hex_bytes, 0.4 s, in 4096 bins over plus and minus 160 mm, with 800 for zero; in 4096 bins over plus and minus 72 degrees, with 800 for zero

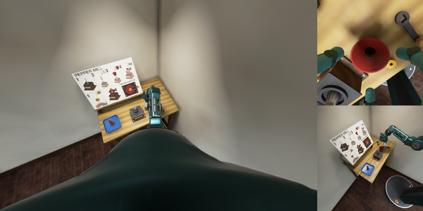R -76 775 468, -1 100 0, 65 0 -76, 94, tips 0 -55 152, 47 27 152, -48 28 152. Base. Camera 874, 0 86 50, 100 0 0

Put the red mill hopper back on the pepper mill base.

7FE7F99E88018137FF5D4800800800800800800800800800800800800
